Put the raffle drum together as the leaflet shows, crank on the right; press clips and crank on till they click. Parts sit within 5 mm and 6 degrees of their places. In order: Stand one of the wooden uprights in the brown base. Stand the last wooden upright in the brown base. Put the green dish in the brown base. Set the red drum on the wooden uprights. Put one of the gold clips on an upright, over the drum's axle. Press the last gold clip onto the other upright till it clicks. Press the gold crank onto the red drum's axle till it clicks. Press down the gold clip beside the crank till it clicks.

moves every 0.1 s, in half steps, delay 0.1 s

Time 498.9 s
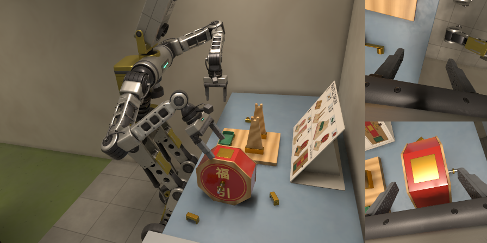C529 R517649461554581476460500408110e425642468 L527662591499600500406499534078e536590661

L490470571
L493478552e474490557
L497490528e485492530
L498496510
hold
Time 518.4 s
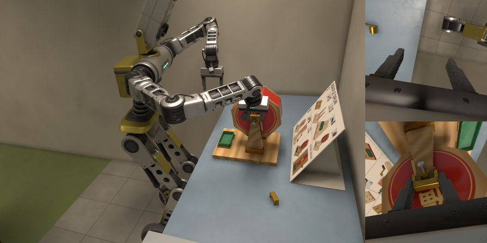C529 R561654516517586547406500535043e482613471 L525657603498600501406498534078e531589673

hold
hold
hold
hold
R500494500
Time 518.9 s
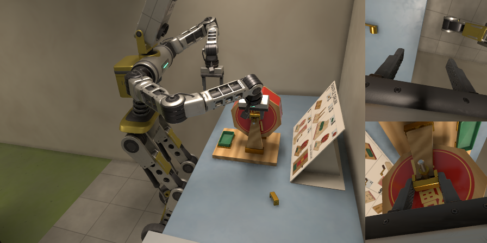C529 R561653516517586547406500535043e482612471 L525657603498600501406498534078e531588673

R500492500
hold
R500498500
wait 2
R500486502
R500476502
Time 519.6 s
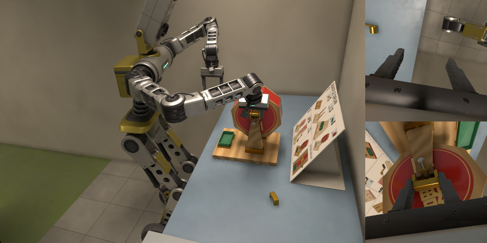C529 R561652516517587547406500535043e483611471 L525657603498600501406498534078e531588673

R500482500
hold
hold
hold
R500508502
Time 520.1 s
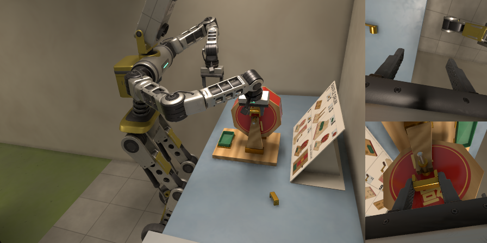C529 R561649516517586547406500535043e483611471 L525657603498600501406498534078e531588673

R502518502
R502522502
R500518500
R498512500
hold
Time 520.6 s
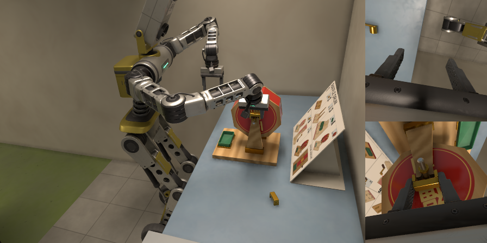C529 R561653517517586547406500535043e483612471 L525657603498600501406498534078e531588673

hold
hold
R500504500
R500510500
R500514500
R500518500
